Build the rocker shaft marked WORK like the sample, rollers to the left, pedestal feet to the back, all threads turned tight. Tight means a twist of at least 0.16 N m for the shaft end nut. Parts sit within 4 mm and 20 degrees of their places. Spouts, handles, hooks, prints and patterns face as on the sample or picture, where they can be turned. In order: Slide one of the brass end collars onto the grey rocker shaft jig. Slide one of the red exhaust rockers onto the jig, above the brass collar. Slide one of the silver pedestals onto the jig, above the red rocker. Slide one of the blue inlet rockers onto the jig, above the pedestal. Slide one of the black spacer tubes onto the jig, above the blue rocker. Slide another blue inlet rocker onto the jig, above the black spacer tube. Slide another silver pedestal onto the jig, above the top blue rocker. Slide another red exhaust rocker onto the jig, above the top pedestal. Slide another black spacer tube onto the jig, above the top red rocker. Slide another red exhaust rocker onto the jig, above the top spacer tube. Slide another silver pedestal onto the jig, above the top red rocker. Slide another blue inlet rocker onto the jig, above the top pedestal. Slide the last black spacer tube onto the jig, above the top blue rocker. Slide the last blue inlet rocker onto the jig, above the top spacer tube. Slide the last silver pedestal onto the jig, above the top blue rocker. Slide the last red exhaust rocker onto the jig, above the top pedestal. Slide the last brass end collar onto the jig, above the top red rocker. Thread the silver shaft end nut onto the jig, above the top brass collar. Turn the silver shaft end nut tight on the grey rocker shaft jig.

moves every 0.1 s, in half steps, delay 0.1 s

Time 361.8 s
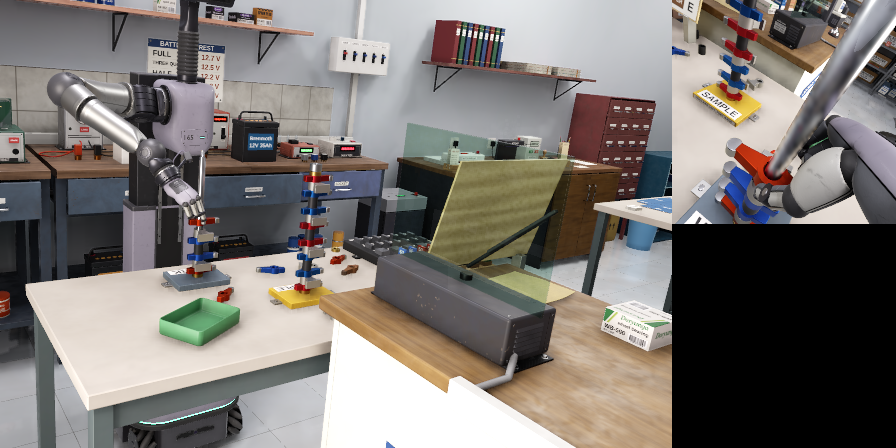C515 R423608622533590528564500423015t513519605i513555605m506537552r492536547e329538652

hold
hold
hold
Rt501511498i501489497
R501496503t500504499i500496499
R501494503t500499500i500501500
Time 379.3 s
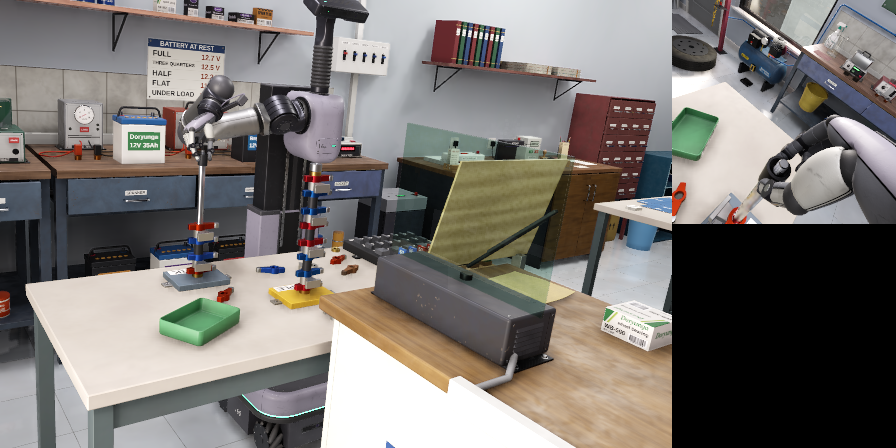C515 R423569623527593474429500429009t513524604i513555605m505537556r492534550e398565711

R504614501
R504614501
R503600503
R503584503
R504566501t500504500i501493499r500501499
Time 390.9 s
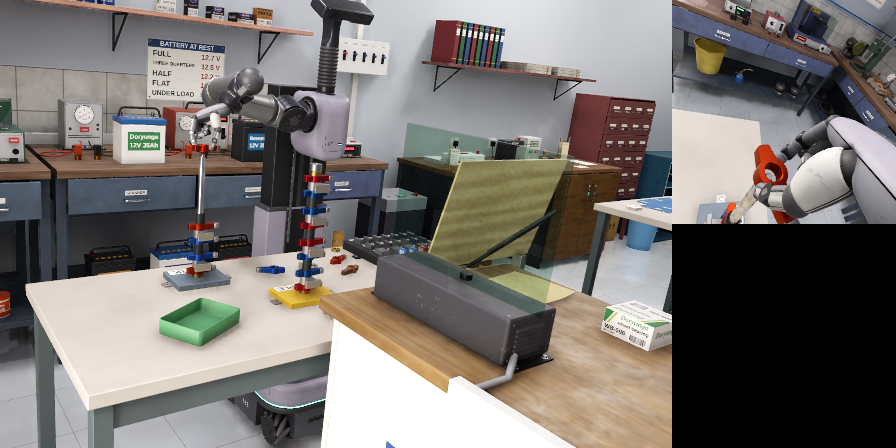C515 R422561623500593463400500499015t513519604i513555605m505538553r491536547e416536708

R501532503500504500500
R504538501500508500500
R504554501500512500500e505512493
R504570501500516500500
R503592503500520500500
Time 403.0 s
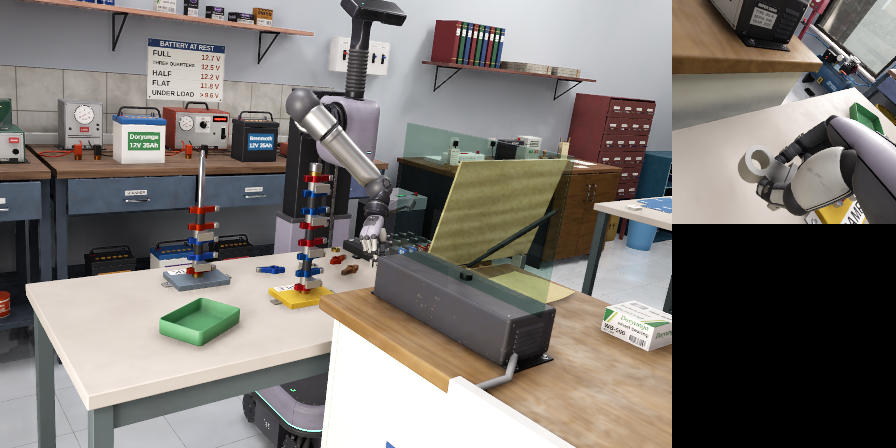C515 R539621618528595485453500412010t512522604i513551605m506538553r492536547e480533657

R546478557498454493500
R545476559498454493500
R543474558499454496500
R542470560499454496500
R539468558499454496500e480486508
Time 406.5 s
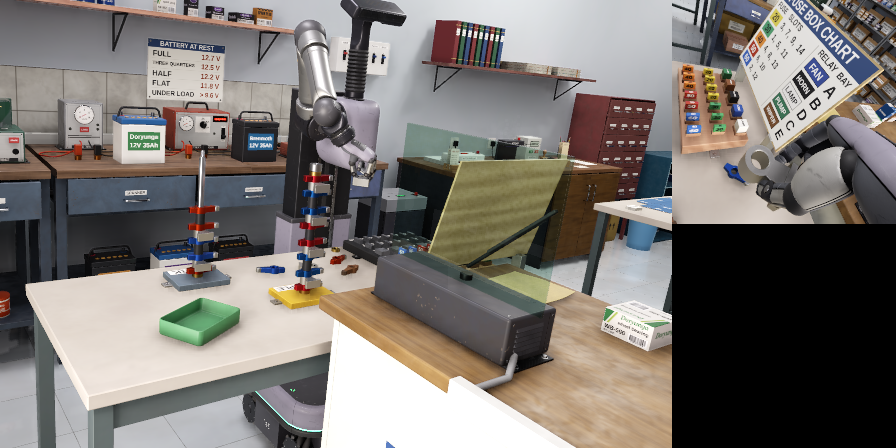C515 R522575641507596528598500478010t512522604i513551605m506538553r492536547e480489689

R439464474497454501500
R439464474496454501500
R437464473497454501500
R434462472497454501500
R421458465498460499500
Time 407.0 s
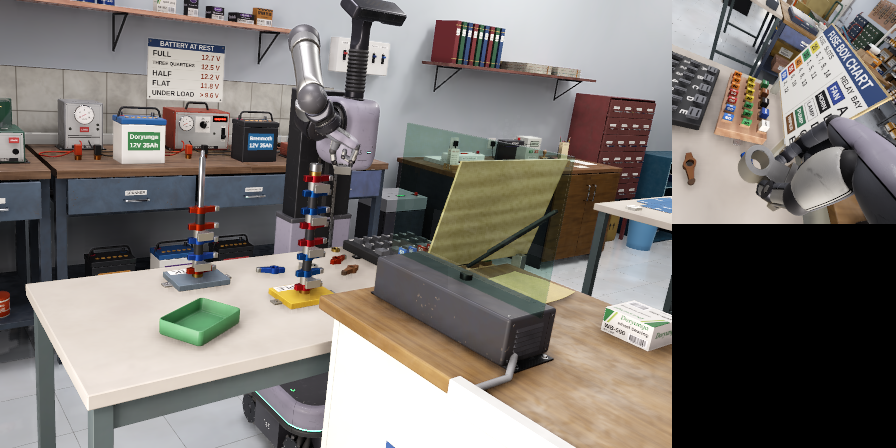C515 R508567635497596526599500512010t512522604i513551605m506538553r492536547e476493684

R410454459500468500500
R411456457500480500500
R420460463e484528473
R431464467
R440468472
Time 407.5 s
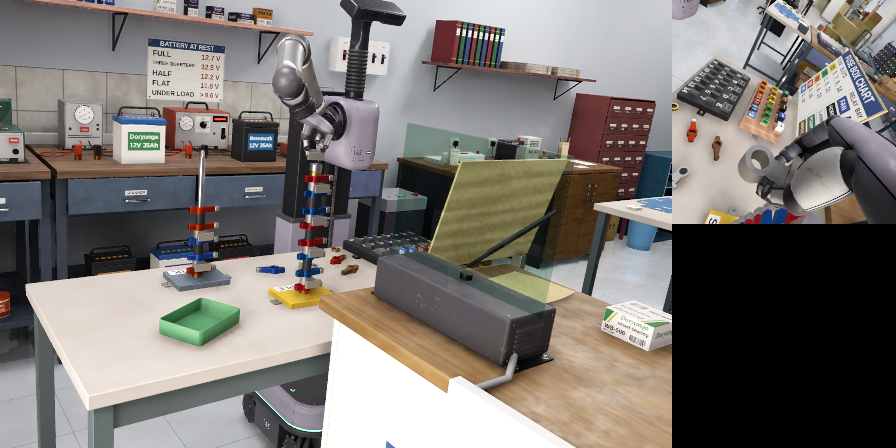C515 R490558626492597525595500530010t512522604i513551605m506538553r492536547e471499678

R459478483
R477488492
hold
R501498503
hold
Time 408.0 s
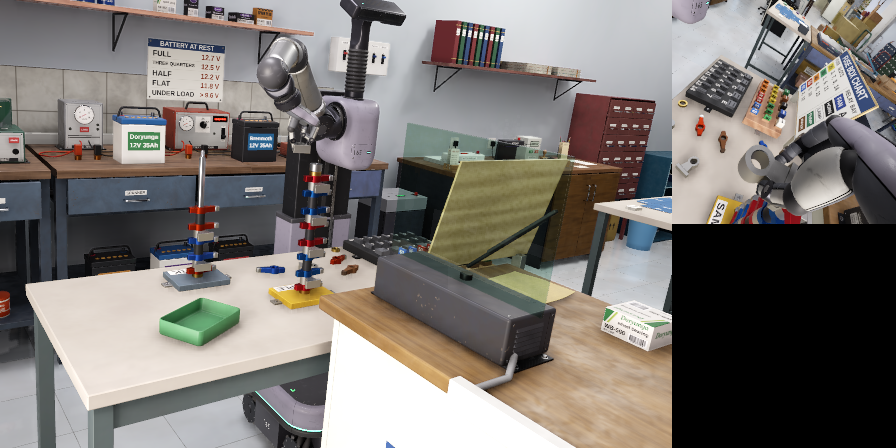C515 R482555623492597525595500530010t512522604i513551605m506538553r492536547e469503675

hold
hold
hold
R503498503
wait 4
B496494500
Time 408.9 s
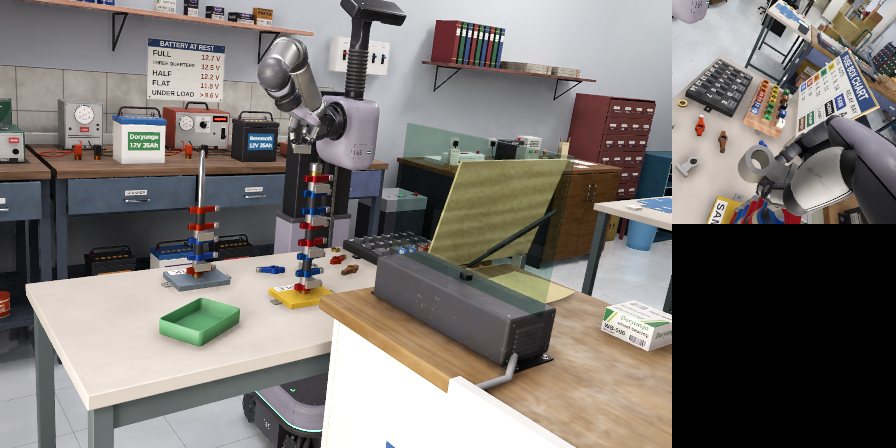C515 R483555623492597525595500530010t512522604i513551605m506538553r492536547e469502675

B490483500
B483471501
B477461501
B472454500
B469449500
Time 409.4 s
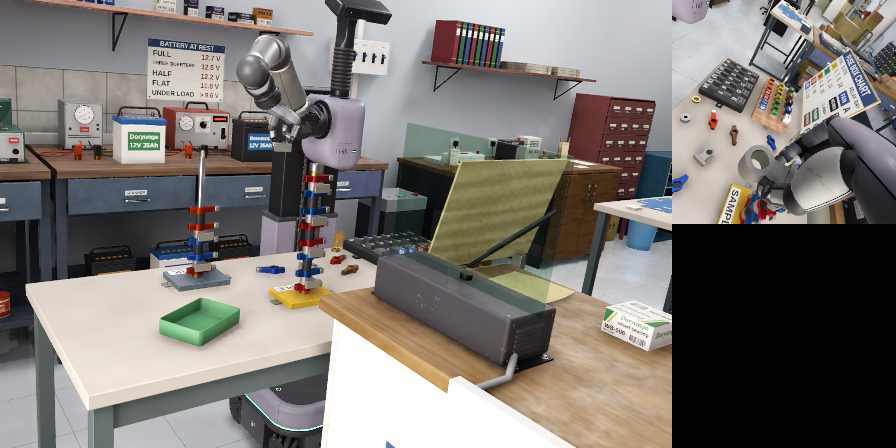C515 R468555622492597525595500531010t512522604i513551605m506538553r492536547e457503674

B468447500
B468447501
B470450501
B474457501
B480466500
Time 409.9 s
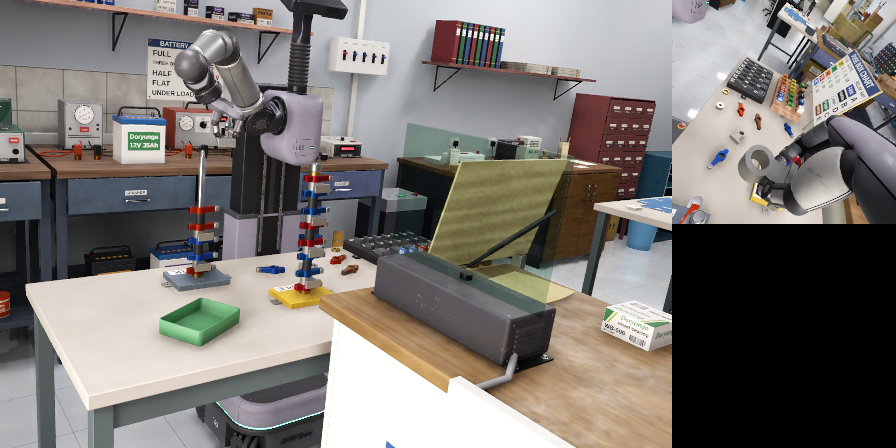C515 R435555619492597525595500531010t512522604i513551605m506538553r492536547e424502671

B486476500
B493488500
hold
R508498501
hold
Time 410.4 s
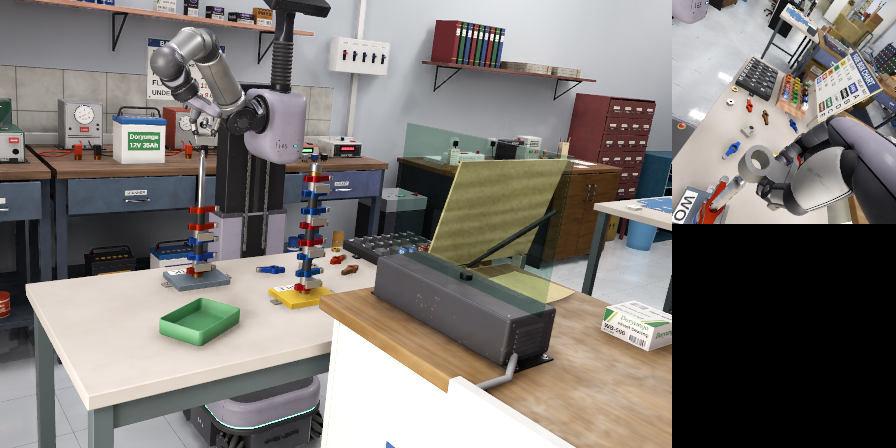C515 R425555619492597525595500531010t512522604i513551605m506538553r492536547e412502671

hold
hold
hold
hold
R503500503i502487496r499501499
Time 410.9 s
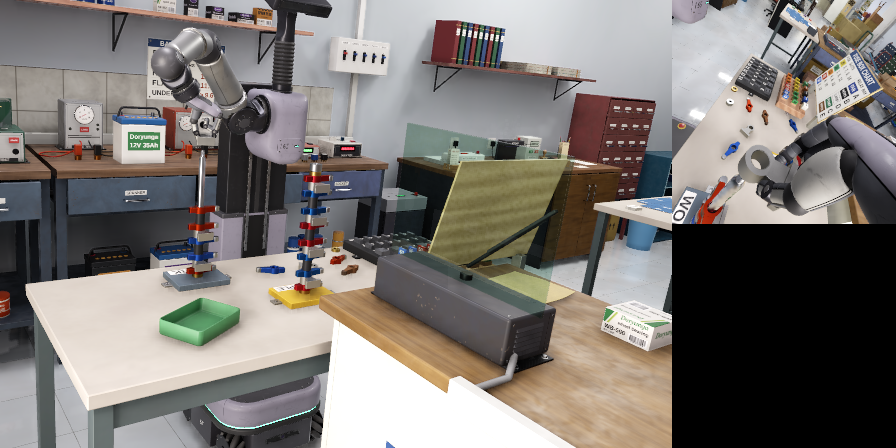C515 R425555618492597525595500531010t512522604i513551605m506538553r492536547e412503670

R501512503
R499524504
R499530504
R499530502
R501530503
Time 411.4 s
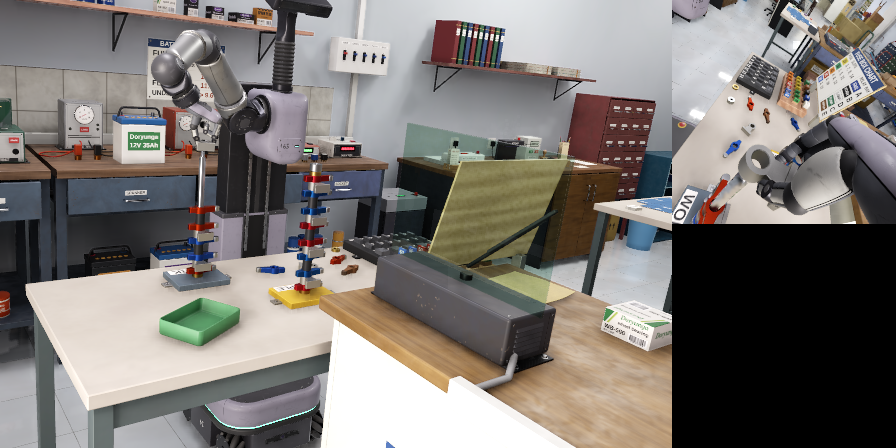C515 R425559619492597525595500531009t513523604i513552606m506538553r491537546e411503670

R501530503
R501530503500496500500
R501534503500492500500
R503546503500486500500
R507562505500482500500
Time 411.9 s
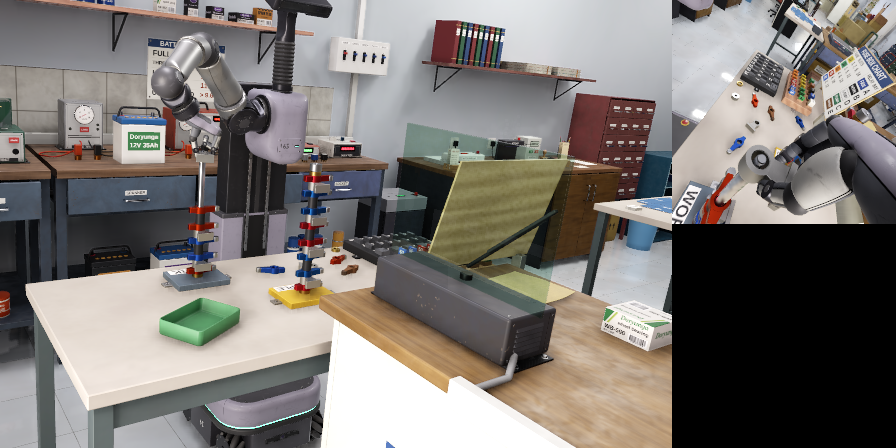C515 R425566619491596525594500534009t512523604i513552606m506538553r491537546e411505668

R507580505498476499500
R507594505498472499500
R506592506500472500500
R507582505500474500500
R505564504500480500500e517532476
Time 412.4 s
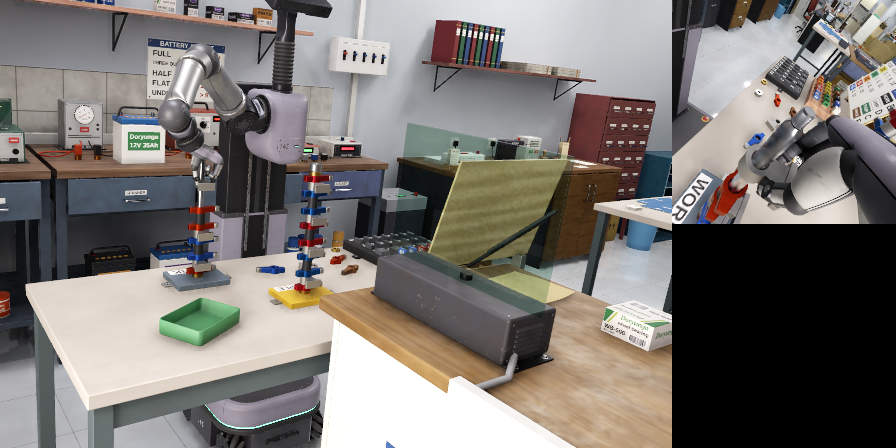C515 R426584619487596523586500550009t512523604i513552606m506538553r491537546e412512663

R505550504498486499500
R503536503
R503528503
R501516503
hold
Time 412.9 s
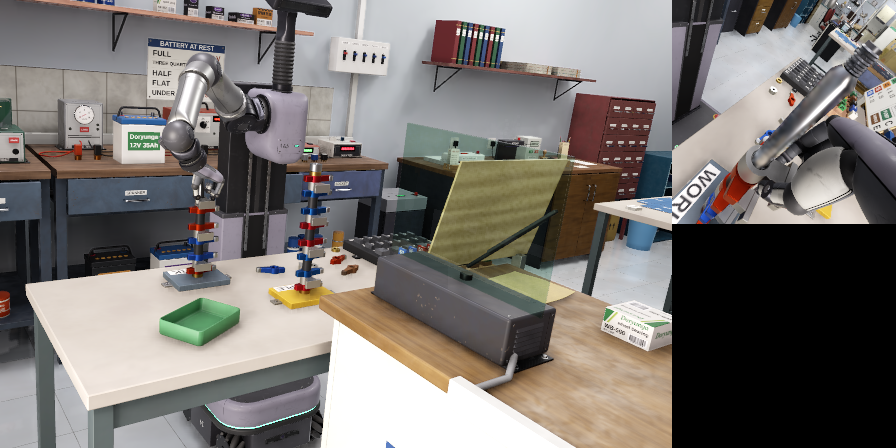C515 R426595619485597521582500557009t512523604i513552606m506538553r491537546e415517659

hold
Rt502511497i502490497
R501498503t501504499i501497499
R501494503t500499500i500501500
R501490503t500498500i499502500
R501478503t500497500i499503500
R504466499t500496500i499504500
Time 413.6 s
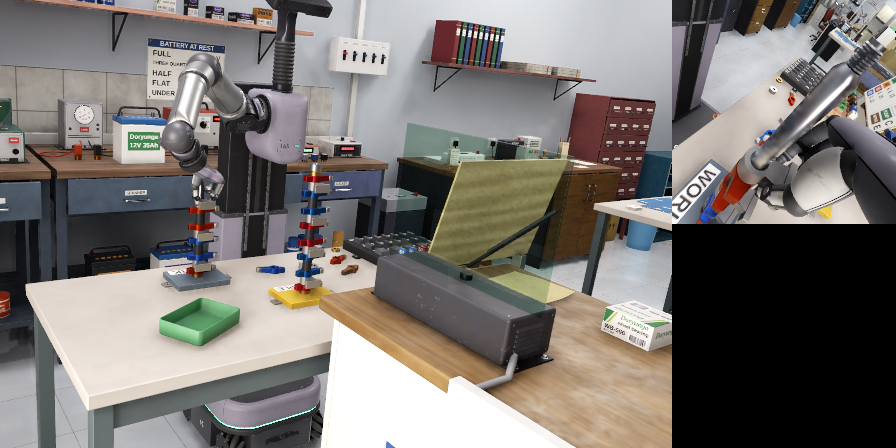C515 R426594619486597521582500557013t512520605i513554606m506538553r491537546e414518659

R517456483499502502500t500489500i500513500m500499504r500499504
R534450470501506503500t500483500i500519499m500499503
R558452487502518501500t500488500m500499507r501497506
R577458517504530501500m500499506r501498506
R588468546504540501500i500503500m500500505r500499504
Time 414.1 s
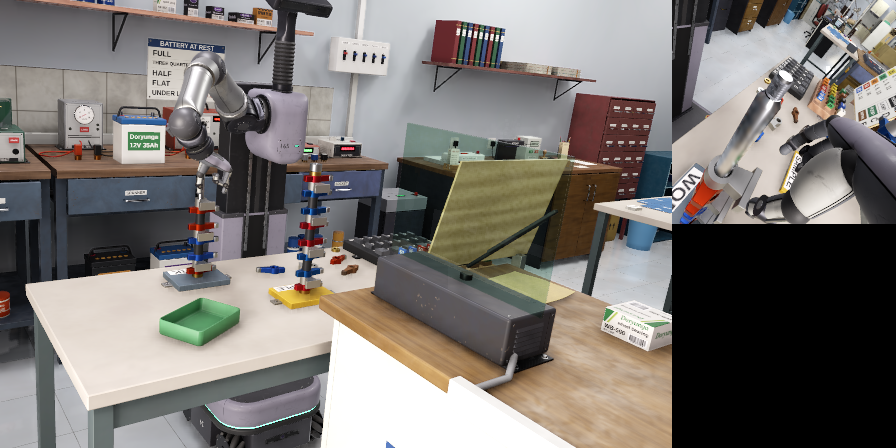C515 R433585616486596523585500552036t512506605i512572605m506537557r491534551e417516659

R586478563504544501500m500500503r500500503e509432546
R585492565504546501500
R587504559504546501500
R592514552504546501500
R594522546504546499500
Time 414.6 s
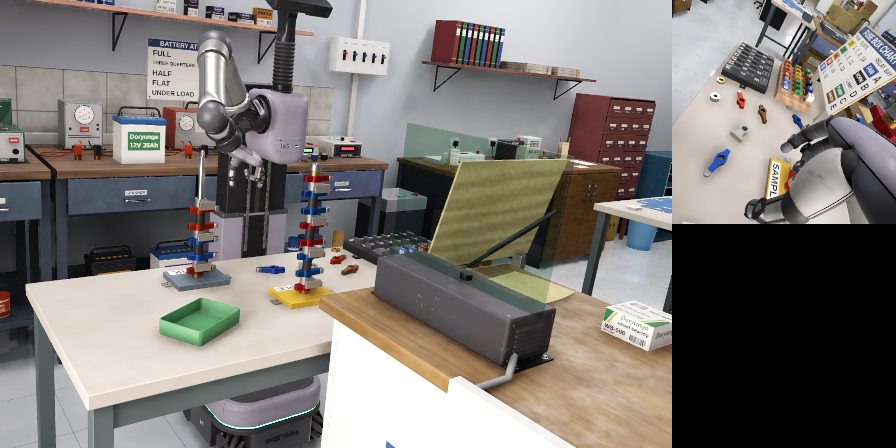C515 R452583628493595529598500522038t512505605i512574605m506536562r492534555e420503668

R596526541504546499500m500500501
R595532536504546499500e529488508
R595536530504546499500e533494503
R595540526504546499500
R594542521505546498500
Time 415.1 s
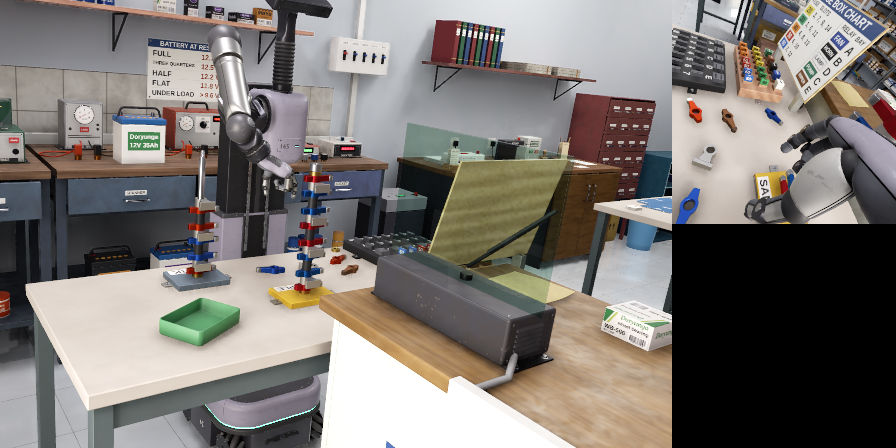C515 R473589636504594533599500487038t512505605i512574605m506536563r492534555e425498671

R594544521505546498500
R593546519505546498500
R594548517503546497500
R593548514503546497500
R593550514503546497500
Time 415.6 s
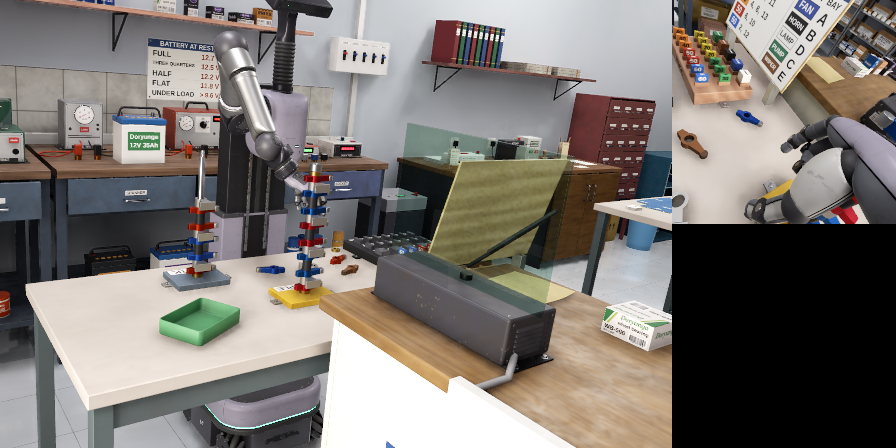C515 R494600640517593533589500455038t512505605i512574605m506536563r492534555e430502667

R593552514503544497500
R591552513503544497500e452642426
R588552508503546497500e466654435
R589550502502548494500
R595556502500542494500
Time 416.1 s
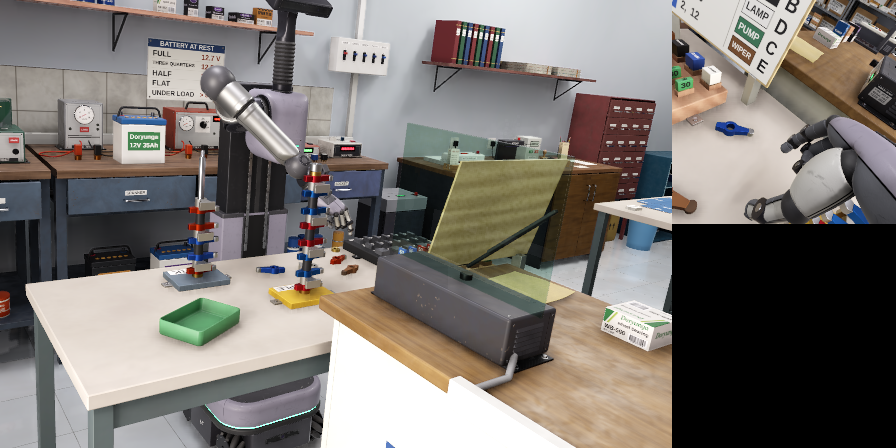C515 R514612643528592529570502428038t512505605i512574605m506536563r492534555e425524654

R604560506499534496500
R607568509499520496500
R605570510499510497500
R594566510
R579558509
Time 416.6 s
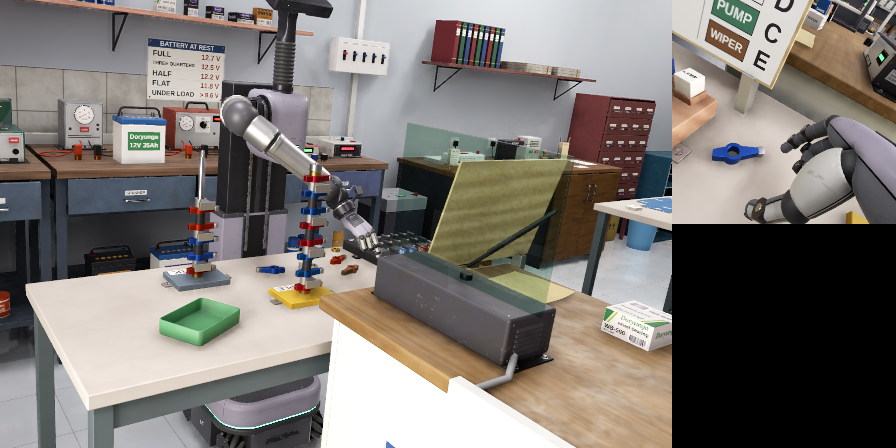C515 R536626644534591524555501416038t512505605i512574605m506536563r492534555e441545651

R565550508
R550540507
R531526507
hold
R504502501
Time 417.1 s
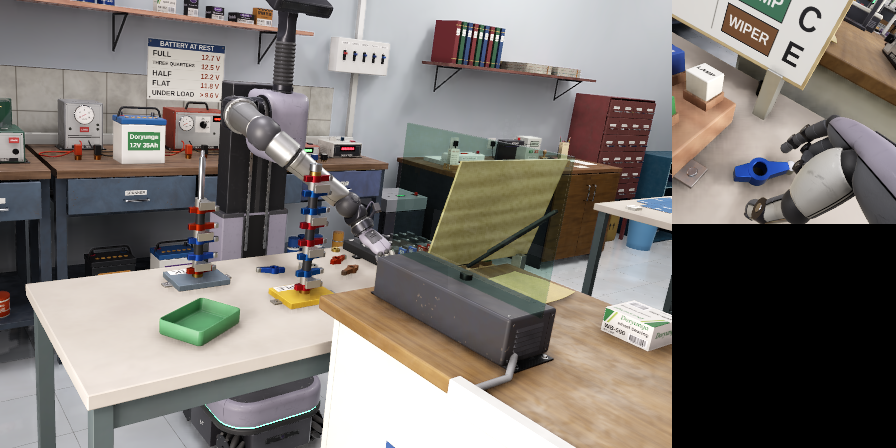C515 R548635645535591524555501416038t512505605i512574605m506536563r492534555e456554655

hold
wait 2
R515514495t500504500i500495500e514522507
R530530487500498500500e532534518
R532542488e534536523
R524542494t500504500i500495500
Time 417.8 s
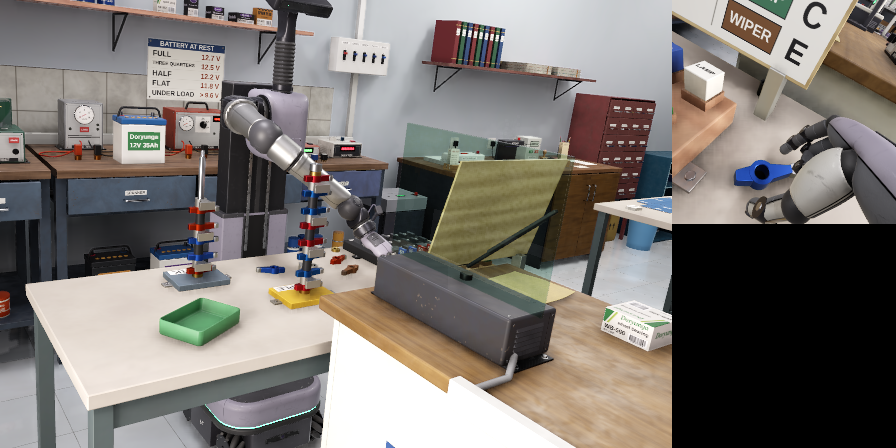C515 R550637644535591523555500416034t512507605i512570605m506536563r492534555e459557656

R510538497i500495500
R503532499t500504500i500495500
R500518500t500504500i500495500
R499508502498500499500t500504500i500495500
Rt500504500i500495500
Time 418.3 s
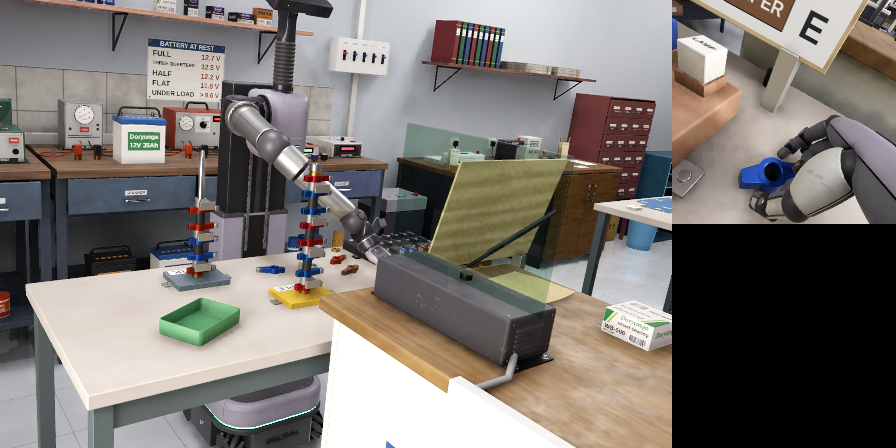C515 R553645643535591524556501417026t512512605i512564605m506536563r492534555e463563660

Rt500504500i500495500
Rt500504500i500494500
Rt500505500i500494500
Rt500505500i500494500
Rt500501500i500498500
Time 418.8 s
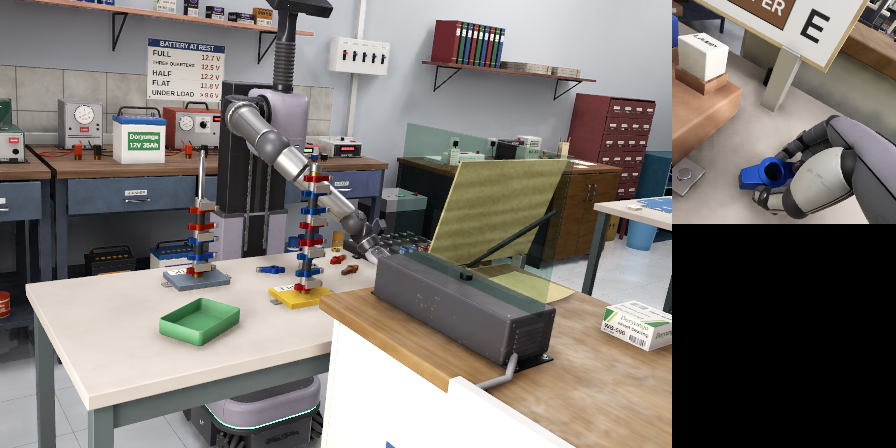C515 R553646643535591523556500417017t512517605i512557606m506536563r492534555e463563660

Rt500506499i501493498m500500499
R499494502t501511497i502488496m500500497r500500498
R500468500t501515496i502485495
R498434495m500500497r500500497
R488400492t501516496m500500497
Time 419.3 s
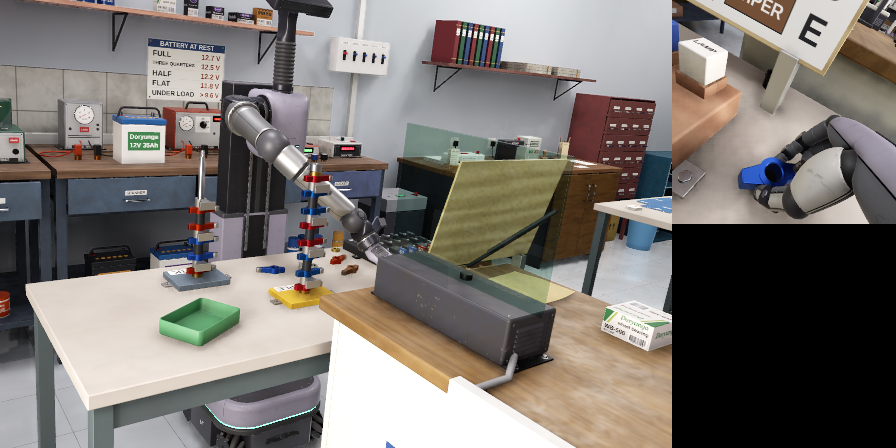C515 R553643643535591523556500417014t512519604i513554605m506536560r492534554e463562659

R473382492500496500500i502486496r500500498
R449380494500490500500m500500497r500500498e438398471
R426388499503482499500e416400474
R404406506503474497500i502485495m500500497r500500498
R392422512504468495500
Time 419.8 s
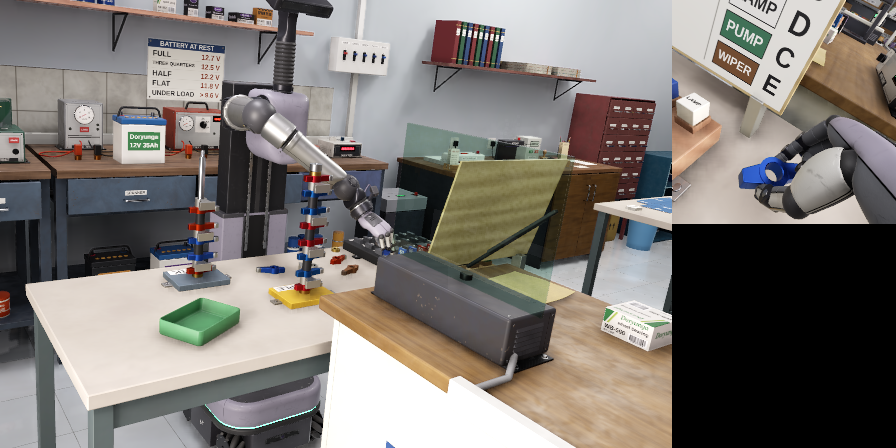C515 R543620641534590526561500421014t512519604i512555606m506537556r492534551e452543654

R381438517506464494500m500500498r500500498
R377448517508464494500
R373452516511464493500m500501498r500501498
R371454511511464493500
R368452508511464493500
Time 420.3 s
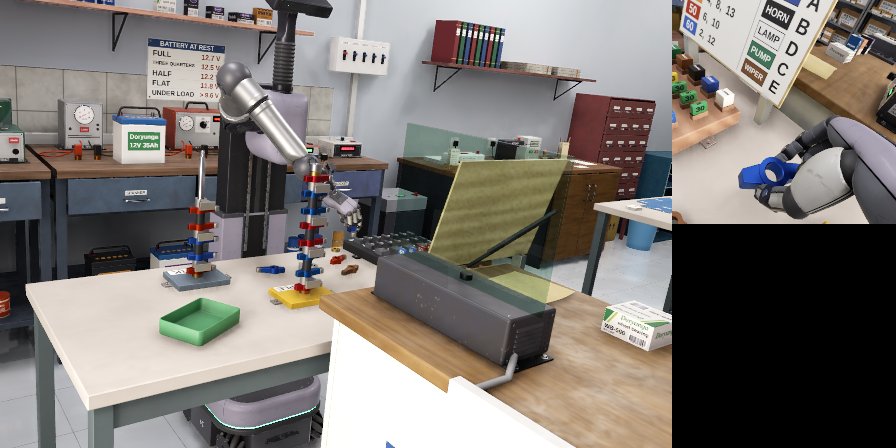C515 R518607644530587538579499439014t512519604i513554605m506537553r492534548e435521656

R369452504510464495500
R372446496510464497500r500501499e470444536
R376442490507462498500e475452535
R384432480504462501500
R391424472501462503500
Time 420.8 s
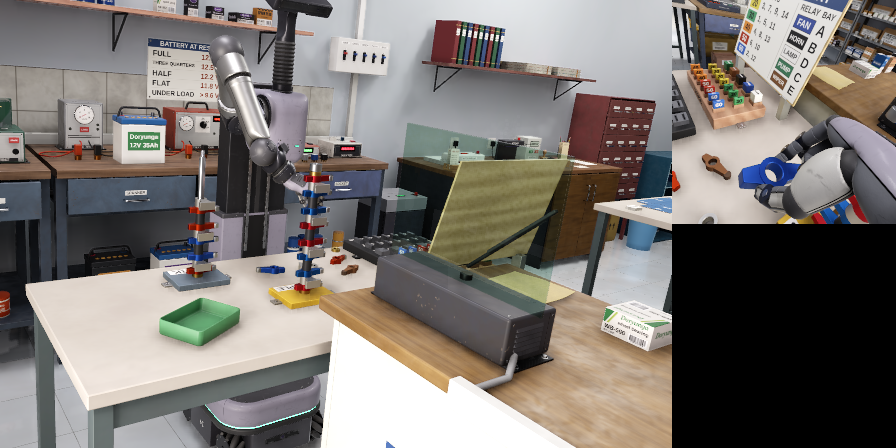C515 R490596644522583550592499462014t512519604i513554605m506538553r492536547e428505665

R400416460497462503500
R407410452492462504500
R415406446490462505500
R420404444485464505500
R420404444484464503500e492498504
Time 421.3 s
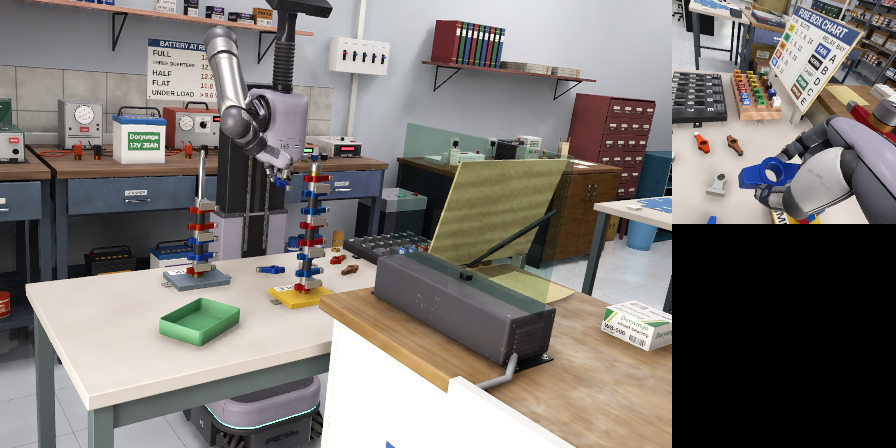C515 R469577634507586551599499488014t512519604i513554605m506538553r492536547e423500670

R418406445484464503500
R409412452485464501500
R399424462485464501500
R388442475487464500500
R382460485492466499500
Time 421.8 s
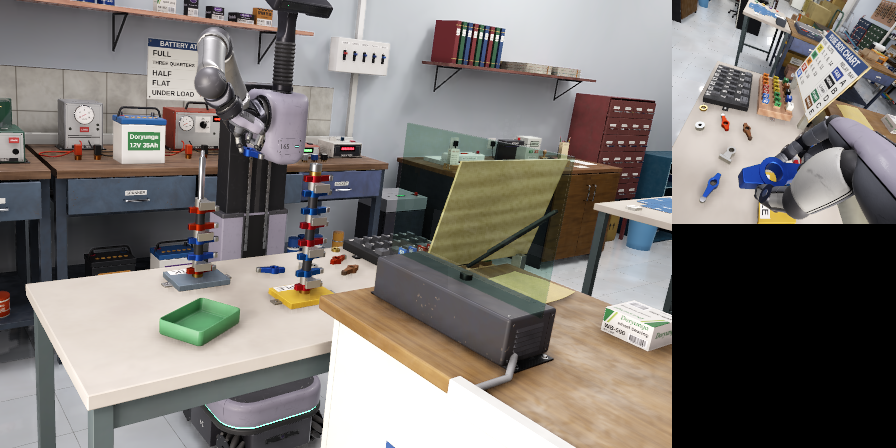C515 R449559623494591540599500515014t512519604i513554605m506538553r492536547e419501670

R389480496496472501500
R401496503498480499500
R421508508498488499500
R438510507
R461508507
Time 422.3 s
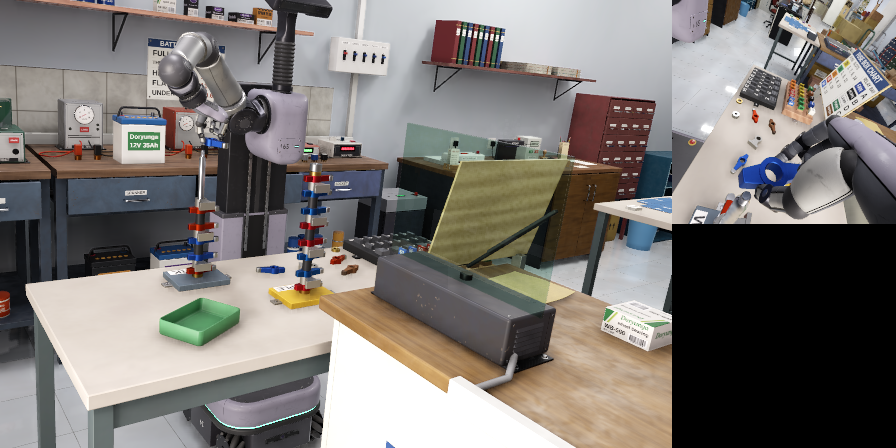C515 R427557622489593536595499531014t512519604i513554605m506538553r492536547e411505669

hold
hold
hold
R506504502499498502500
R506510502
R506518502
